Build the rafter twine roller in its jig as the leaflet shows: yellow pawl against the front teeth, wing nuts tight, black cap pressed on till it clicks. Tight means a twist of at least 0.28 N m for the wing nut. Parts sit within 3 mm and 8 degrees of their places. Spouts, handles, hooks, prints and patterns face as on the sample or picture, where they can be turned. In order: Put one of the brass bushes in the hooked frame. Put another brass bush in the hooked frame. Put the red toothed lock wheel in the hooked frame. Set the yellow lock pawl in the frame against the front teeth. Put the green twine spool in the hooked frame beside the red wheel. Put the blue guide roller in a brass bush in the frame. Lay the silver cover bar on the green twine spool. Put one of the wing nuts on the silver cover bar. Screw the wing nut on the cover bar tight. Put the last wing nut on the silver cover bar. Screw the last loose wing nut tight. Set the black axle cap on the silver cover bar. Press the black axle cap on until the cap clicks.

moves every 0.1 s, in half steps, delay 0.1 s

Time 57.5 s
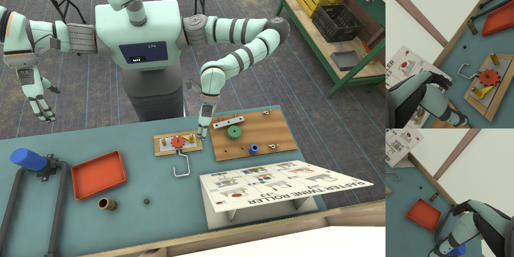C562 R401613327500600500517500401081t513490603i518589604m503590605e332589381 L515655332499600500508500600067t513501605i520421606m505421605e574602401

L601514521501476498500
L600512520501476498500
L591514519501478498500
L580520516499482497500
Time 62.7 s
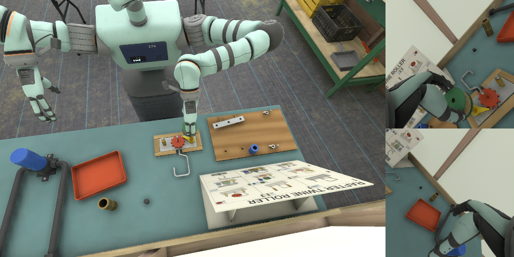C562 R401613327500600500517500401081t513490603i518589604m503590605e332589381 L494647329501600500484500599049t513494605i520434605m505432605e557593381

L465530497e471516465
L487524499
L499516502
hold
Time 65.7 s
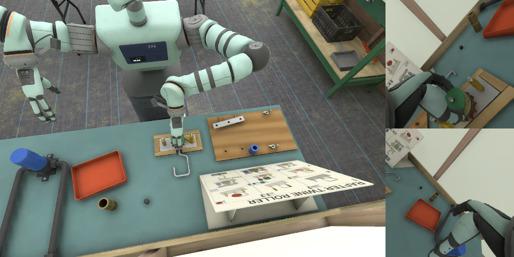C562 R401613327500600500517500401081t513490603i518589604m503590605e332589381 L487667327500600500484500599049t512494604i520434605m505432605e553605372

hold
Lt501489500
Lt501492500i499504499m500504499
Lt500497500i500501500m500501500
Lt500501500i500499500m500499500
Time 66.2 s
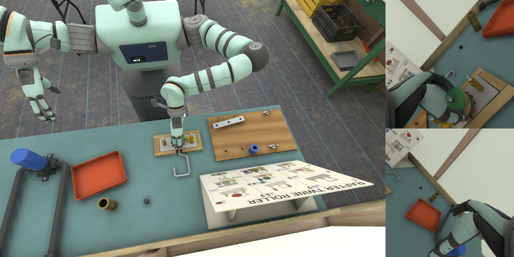C562 R401613327500600500517500401081t513490603i518589604m503590605e332589381 L487668327500600500484500599049t512495604i520434605m505432605e553605372

Li500499500m500499500
Lt500502500i500498500m500498500
Lt500502500i500497500m500497500
Lt500504500i500496500m500496500
Lt500502500i500494500m500496500
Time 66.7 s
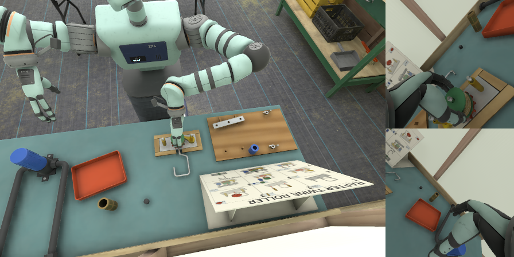C562 R401613327500600500517500401081t513490603i518589604m503590605e332589381 L487668327500600500484500599055t512497604i520430605m506429605e553605372

Lt500499500m500497500
L501496503t501497500
L501492503
L499478502
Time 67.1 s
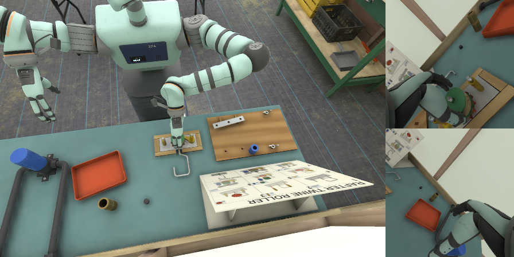C562 R401613327500600500517500401081t513490603i518589604m503590605e332589381 L487668327500600500484500599060t512498604i520425605m506426605e553605372

L502460501
L510438502
L523428501
L555450496
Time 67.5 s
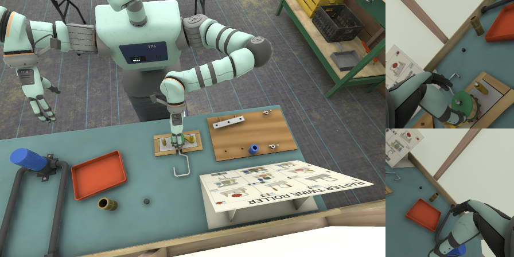C562 R401613327500600500517500401081t513490603i518589604m503590605e332589381 L488660327500600500484500599059t513496604i520425605m506425605e554600375

L588480494
L604500494
L606506493
L604508492
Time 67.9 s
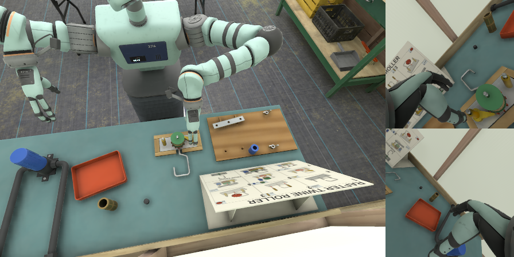C562 R401613327500600500517500401081t513490603i518589604m503590605e332589381 L505654325500600500484500599059t513496604i520425605m506425605e565600387

L602506493
L602506493
L602506493
L602506493
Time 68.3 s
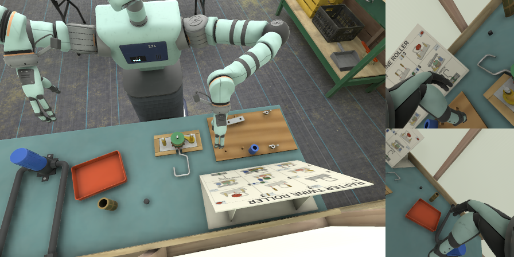C562 R401613327500600500517500401081t513490603i518589604m503590605e332589381 L530656323500600500484500599059t513496604i520425605m506425605e576604404

L602506493
L604506492
L600508492
L587516493e504504512
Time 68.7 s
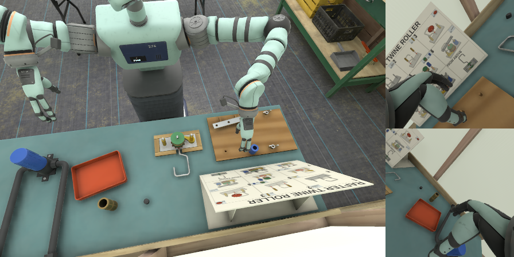C562 R401613327500600500517500401081t513490603i518589604m503590605e332589381 L553658321500600500484500599059t513496604i520425605m506425605e579606413

L571524496e502504505
L539522498
L510518502
L497510501
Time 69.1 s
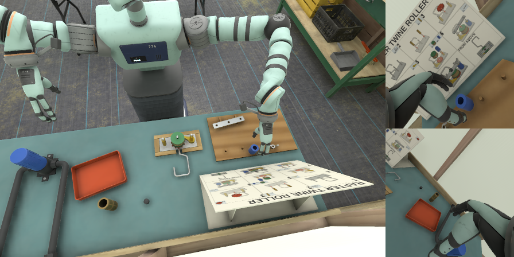C562 R401613327500600500517500401081t513490603i518589604m503590605e332589381 L566663320500600500484500599059t513496604i520425605m506425605e580607414

hold
hold
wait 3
L497496503
hold
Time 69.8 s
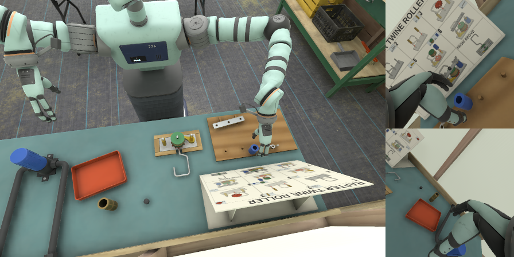C562 R401613327500600500517500401081t513490603i518589604m503590605e332589381 L565665319500600500484500599059t513496604i520425605m506425605e580607414

hold
hold
L497508501t500494500i500505500m500505500
L496520500
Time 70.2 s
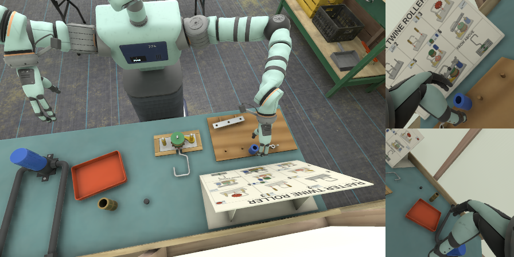C562 R401613327500600500517500401081t513490603i518589604m503590605e332589381 L565665320500600500484500599058t513496604i520425605m506426605e580607414

L496522500t500495500i500505500m500505500
L497518503t500495500i500505500m500505500
L499512504i499502500m500502500
L499506502t500499500i500502500m500502500
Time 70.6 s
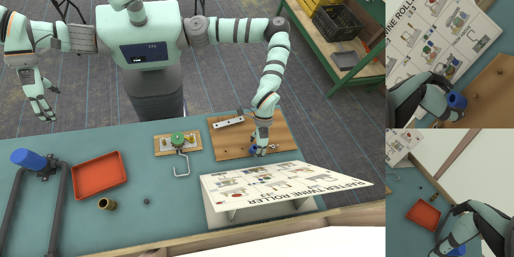C562 R401613327500600500517500401081t513490603i518589604m503590605e332589381 L565670320500600500484500599044t513489604i520432605m505433605e580609413

L499502502t500498500i500502500
Lt500494500i500504500m500504500
Lt500499500i500501500m500501500
Lt500501500
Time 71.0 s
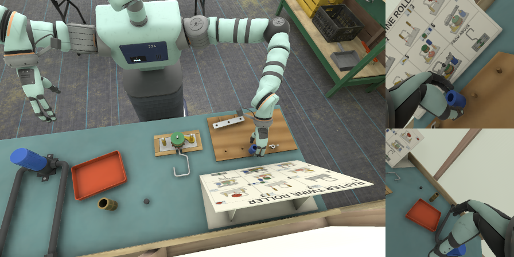C562 R401613327500600500517500401081t513490603i518589604m503590605e332589381 L565671320500600500484500599038t513485604i520435605m505435605e580609413

Lt500498500i500503500m500503500
Lt500496500i500505500m500505500
Li500505500m500505500
Lt500496500i500505500m500505500
Lt500496500i500505500m500505500
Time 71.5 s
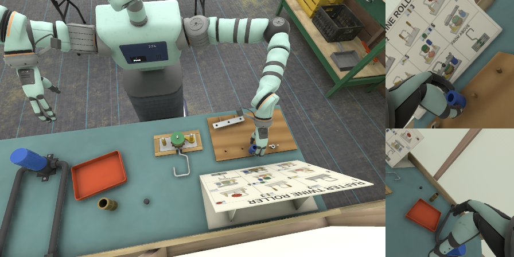C562 R401613327500600500517500401081t513490603i518589604m503590605e332589381 L565671320500600500484500599032t513483604i520439605m505439605e580609413

Lt500496500i500505500m500505500
Lt500501500i500505500m500500499
Lt500498500i500501500m500501500
Lt500492498i499502499m500503499
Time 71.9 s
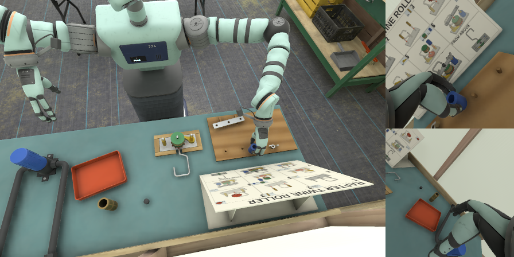C562 R401613327500600500517500401081t513490603i518589604m503590605e332589381 L565671320500600500484500599027t513482605i520444606m505442605e580609413

Lt501487497i499504498m500506498
L499494502t501489498
L499478502t501491498
L497456501
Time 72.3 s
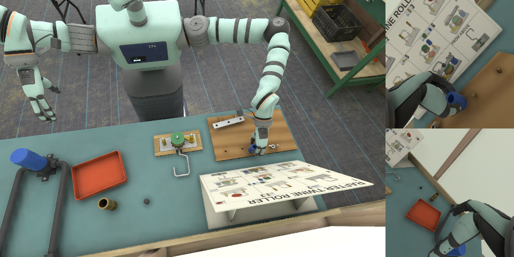C562 R401613327500600500517500401081t513490603i518589604m503590605e332589381 L565671320500600500484500599025t513480604i520444605m506443605e580608413

L488434502
L473422504t500490498
L439438506
L409464507t500489498
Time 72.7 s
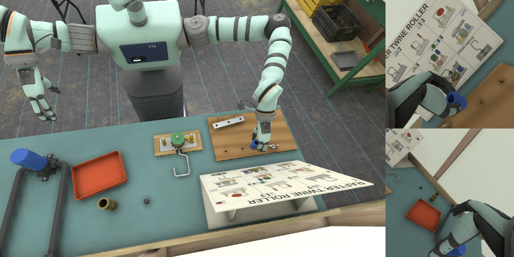C562 R401613327500600500517500401081t513490603i518589604m503590605e332589381 L562659320500600500484500599025t513480604i520444605m506443605e579606414

L395478506i499505499
L392484507t501487497m499506498e482490452
L393484509i499506499m499507498e478486448
L392484511e473488442
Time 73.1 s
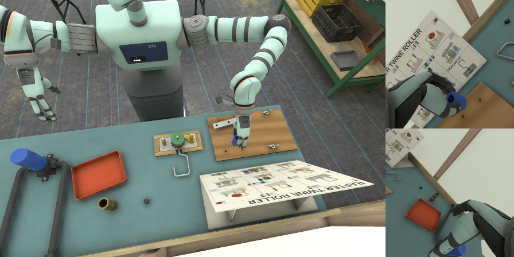C562 R401613327500600500517500401081t513490603i518589604m503590605e332589381 L540653321500600500484500599024t513480604i520444605m505443605e577604407

L391484509t501487497e466486435
L391484509
L393486509
L393484509
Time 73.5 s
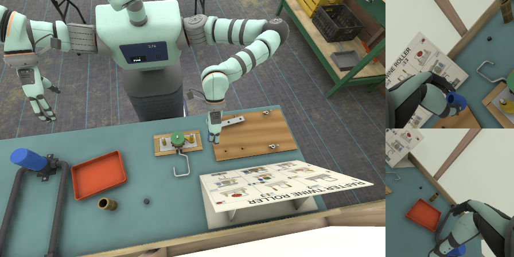C562 R401613327500600500517500401081t513490603i518589604m503590605e332589381 L514650323500600500484500599024t513480604i520444605m505443605e567599391

L393484509
L393484509
L393484509
L398488509
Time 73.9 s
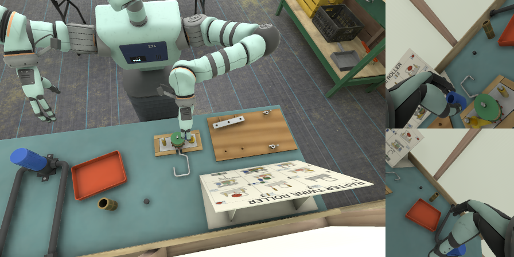C562 R401613327500600500517500401081t513490603i518589604m503590605e332589381 L490647324501600500483500599024t513480604i520444605m505443605e552593376

L417508508
L441530507
L471532503
L495524502
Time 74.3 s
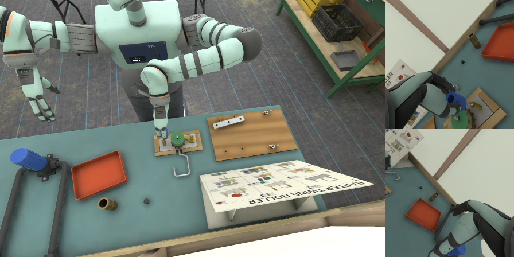C562 R401613327500600500517500401081t513490603i518589604m503590605e332589381 L473651325501600500483500599024t513480604i520444605m505443605e540593369

L503512503
hold
hold
hold
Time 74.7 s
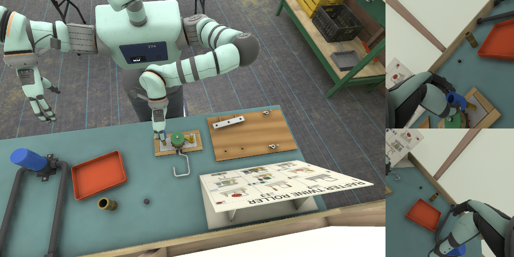C562 R401613327500600500517500401081t513490603i518589604m503590605e332589381 L473654325500600500484500599024t513480604i520444605m505443605e540594368

hold
hold
L504496501
L504496501500498500500
L503498503
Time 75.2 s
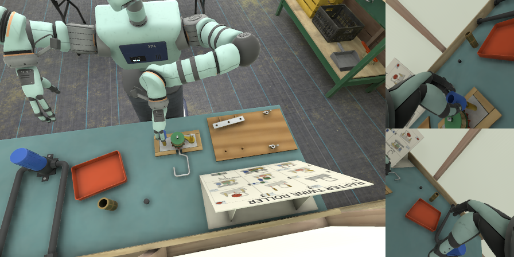C562 R401613327500600500517500401081t513490603i518589604m503590605e332589381 L474654325500600500483500599024t513480604i520444605m505443605e541594368

hold
hold
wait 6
L500506500
L500518500
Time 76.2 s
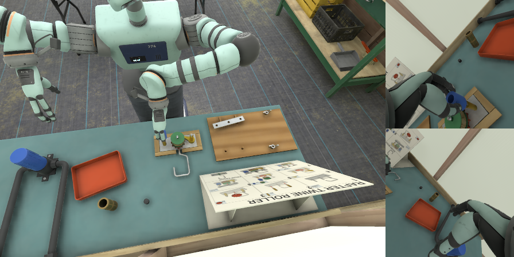C562 R401613327500600500517500401081t513490603i518589604m503590605e332589381 L474654325500600500483500599024t513480604i520444605m505443605e541594368

L499524502
L499522502
L499516502
L501510503
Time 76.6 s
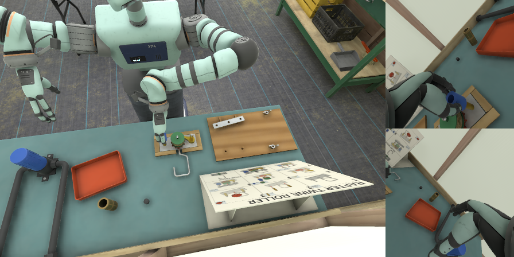C562 R401613327500600500517500401081t513490603i518589604m503590605e332589381 L473659325500600500483500599024t513480604i520444605m505443605e540598366

hold
Lt500487497
hold
hold
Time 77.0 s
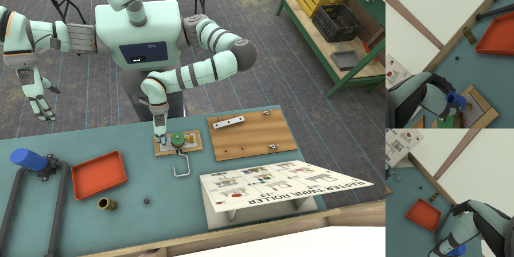C562 R401613327500600500517500401081t513490603i518589604m503590605e332589381 L473660325500600500483500599024t513480604i520444605m505443605e540598366

L501512503
L501526503
L501536503
L501540503
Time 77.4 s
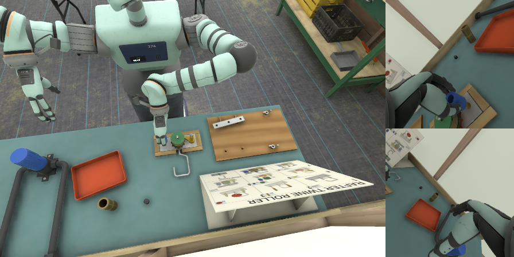C562 R401613327500600500517500401081t513490603i518589604m503590605e332589381 L473665325500600500483500599024t512480604i520445605m505443605e540601365

L501532503
L501518503
L501506503
hold
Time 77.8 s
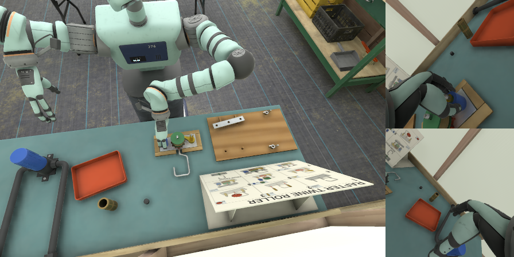C562 R401613327500600500517500401081t513490603i518589604m503590605e332589381 L473671325500600500483500599024t512480604i520445605m505443605e539605364

hold
Lt500493499i500503500m500504499
Lt501500500i500501500m500501500
L501496503t500501500i500499500m500499500
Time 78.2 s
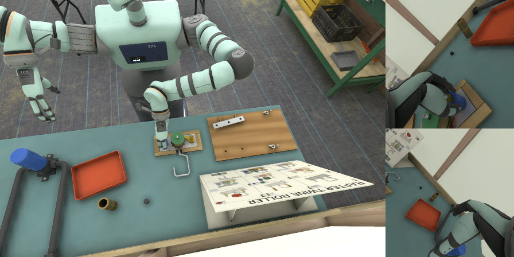C562 R401613327500600500517500401081t513490603i518589604m503590605e332589381 L473671325500600500483500599026t512482605i520444606m505442605e539605364

Lt500501500i500498500m500498500
Lt500501500i500497500m500497500
Lt500502500i500497500m500497500
Lt500504500i500494500m500496500
Lt500502500
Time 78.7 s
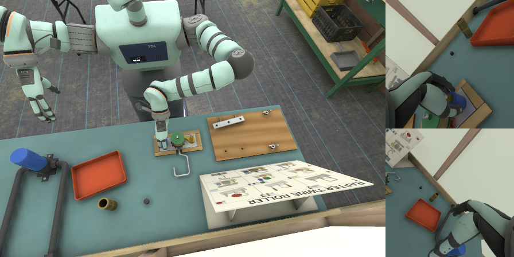C562 R401613327500600500517500401081t513490603i518589604m503590605e332589381 L473671325500600500483500599033t512484605i520440606m505438605e539605364

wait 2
Lm501500500
L501496503
L501484503
L501466503
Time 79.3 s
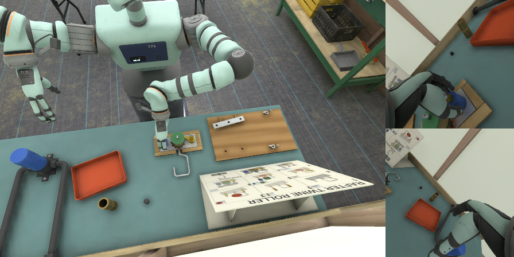C562 R401613327500600500517500401081t513490603i518589604m503590605e332589381 L473671325500600500483500599036t512485605i520436606m506437605e539604364

L501444503
L501422503
L516418508
L546434520500498500500
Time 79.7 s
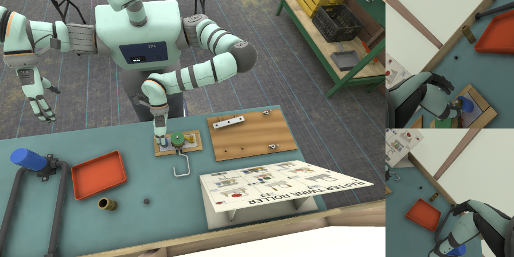C562 R401613327500600500517500401081t513490603i518589604m503590605e332589381 L474658325500600500483500599036t512485605i520436606m506437605e541595368

L573462529500496500500
L594492535500494500500
L602510540500494500500
L606514542501494498500
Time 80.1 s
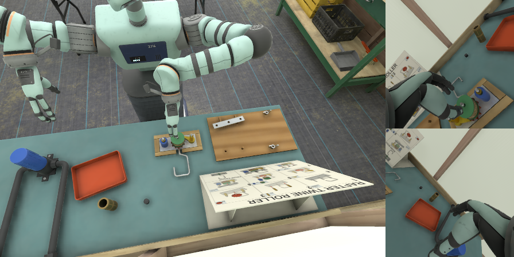C562 R401613327500600500517500401081t513490603i518589604m503590605e332589381 L490652331500600499480500598036t512485605i520436606m506437605e558594381

L604514541503492499500
L604516541502492501500
L604516541501494498500
L604514541501494498500
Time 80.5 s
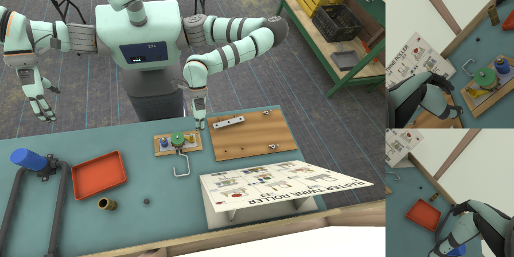C562 R401613327500600500517500401081t513490603i518589604m503590605e332589381 L510655339499600500475500597036t512485605i520436606m506437605e570598396

L602514540501494498500
L602514540501494498500
L589522537500494500500
L568538529500494500500
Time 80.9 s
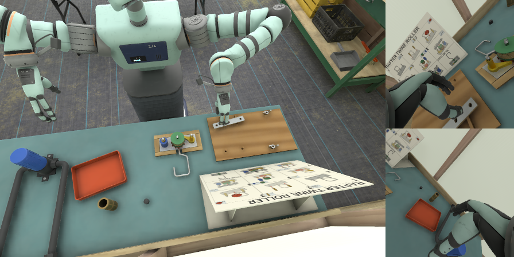C562 R401613327500600500517500401081t513490603i518589604m503590605e332589381 L533659347500600500471500596036t512485605i520436606m506437605e580601422

L543542517
L517534507
L501520503
L499506502
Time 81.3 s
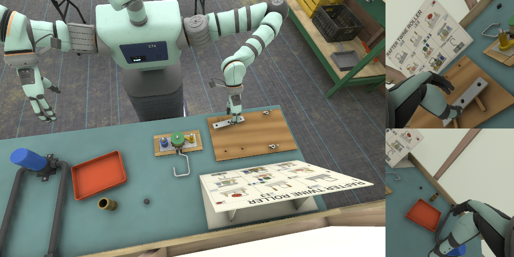C562 R401613327500600500517500401081t513490603i518589604m503590605e332589381 L543667351500600500469500595036t512485605i520436606m506437605e580603431

L499498502
hold
hold
hold
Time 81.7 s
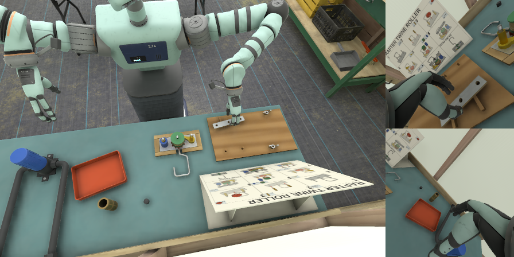C562 R401613327500600500517500401081t513490603i518589604m503590605e332589381 L543668351500600500469500595036t512485605i520436606m506437605e580603431

hold
L497496501
hold
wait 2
L497510501
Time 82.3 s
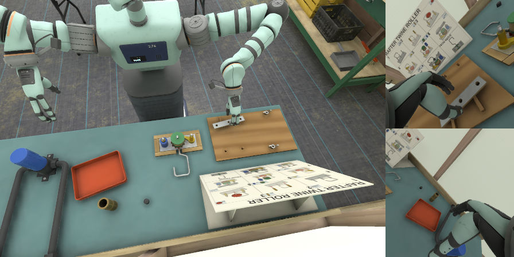C562 R401613327500600500517500401081t513490603i518589604m503590605e332589381 L543668351500600500469500595036t512485605i520436606m506437605e580603430

L496520500
L498520499
L500518500
L497514501
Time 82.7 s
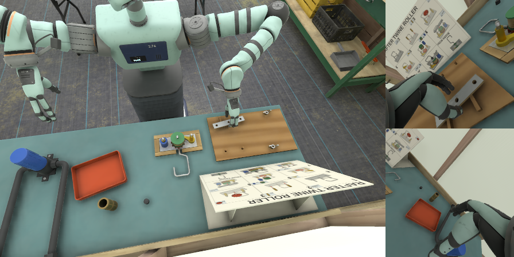C562 R401613327500600500517500401081t513490603i518589604m503590605e332589381 L543672351500600500469500595036t512485605i520436606m506437605e581604428

L497508501
L499502502
hold
hold
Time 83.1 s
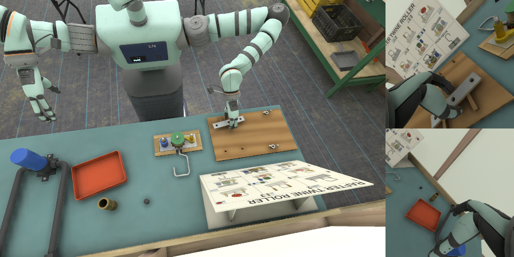C562 R401613327500600500517500401081t513490603i518589604m503590605e332589381 L542675351500600500469500595036t512485605i520436606m506437605e581605427

hold
Lt500497500i500504500m500503500
Lt500494500i500506500m500505500
Li500506500m500505500
Lt500495500i500506500m500505500
Lt500495500i500506500m500505500
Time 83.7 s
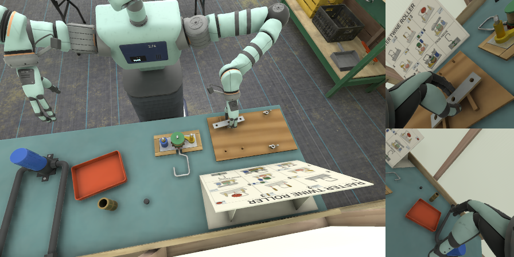C562 R401613327500600500517500401081t513490603i518589604m503590605e332589381 L542675351500600500469500595025t512480605i520442606m506442605e581605427

Lt500495500i500507500m500505500
Lt500498499i500502499m500501499
Lt501492497i499504498m499503498
Lt502485496i499506498m499505498
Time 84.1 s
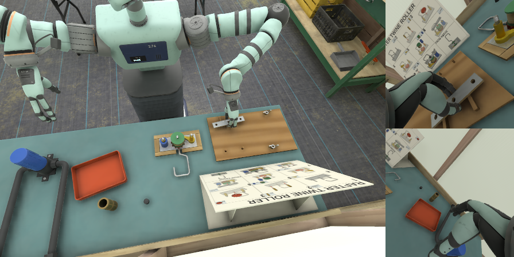C562 R401613327500600500517500401081t513490603i518589604m503590605e332589381 L542675351500600500469500595022t512479605i520445606m506444605e581605427

Lt502482495i499509498m499507498
L499494502i499509497
L499478504i498510497m500508497
L496458500
